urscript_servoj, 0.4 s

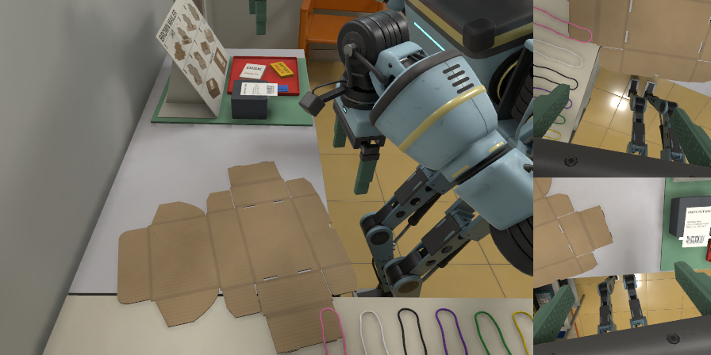R joints 126 23 -73 81 -79 115 -118, 507 -127 390, 0 0 -100, 0 -100 0, 110. L joints 109 57 -62 117 102 -114 62, 407 286 301, 0 0 -100, 0 -100 0, 110. Torso joints 454. Base. Camera 626 771 733, -12 -73 -67, -99 15 1
servoj([2.1989, 0.4068, -1.2666, 1.4074, -1.3777, 2.0054, -2.0607]) # right
rq_move(0) # right
servoj([1.9041, 0.9960, -1.0848, 2.0393, 1.7763, -1.9905, 1.0834]) # left
rq_move(0) # left
set_torso([0.454])
set_base([0.000, 0.000, 0.0000])

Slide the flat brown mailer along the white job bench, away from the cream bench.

servoj([2.1989, 0.4116, -1.2650, 1.4126, -1.3763, 2.0056, -2.0596]) # right
servoj([1.9063, 0.9931, -1.0847, 2.0416, 1.7781, -1.9919, 1.0890]) # left
set_base([0.012, 0.052, 0.0141])
